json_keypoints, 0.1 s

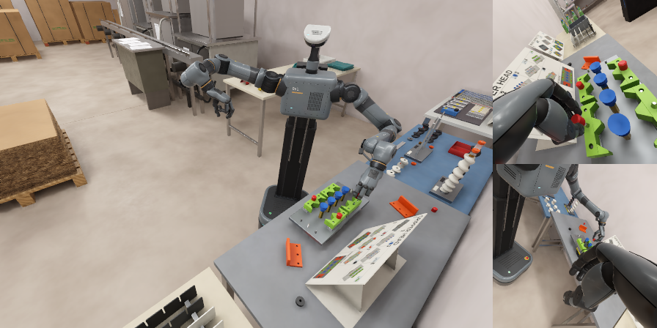R 448 -380 411, 1 0 -100, -8 100 0, 30, tips 17 24 124, 26 70 125, 6 70 124, -13 41 66. L 562 295 166, 1 -7 -100, -93 36 -3, 13, tips 16 -31 124, 25 -60 125, 6 -60 124, -14 -42 57. Base. Camera 1416 -26 898, -77 -19 -61, -25 97 2
{"right": {"points": [447.4, -380.0, 530.8, 450.6, -404.5, 410.7, 446.4, -355.1, 410.8], "thumb": [16.8, 23.7, 123.8], "index": [25.6, 69.8, 124.9], "middle": [5.6, 69.9, 124.5], "ring": [-13.2, 40.7, 66.3]}, "left": {"points": [561.4, 303.0, 285.7, 546.7, 301.0, 165.4, 577.7, 289.1, 166.5], "thumb": [15.6, -30.6, 123.6], "index": [24.7, -60.3, 125.0], "middle": [5.6, -60.4, 124.5], "ring": [-13.5, -42.5, 56.7]}, "base": [0.0, 0.0, 0.000]}

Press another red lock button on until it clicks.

{"right": {"points": [447.0, -379.5, 531.1, 450.1, -403.9, 411.1, 445.9, -354.4, 411.1], "thumb": [16.9, 23.6, 123.5], "index": [26.1, 69.8, 124.8], "middle": [5.6, 70.2, 124.5], "ring": [-13.4, 40.8, 65.8]}, "left": {"points": [561.8, 300.6, 275.4, 553.8, 295.7, 155.4, 572.6, 288.5, 156.1], "thumb": [18.8, -50.9, 117.2], "index": [23.7, -47.6, 120.3], "middle": [5.6, -53.1, 121.6], "ring": [-13.4, -42.2, 56.4]}}
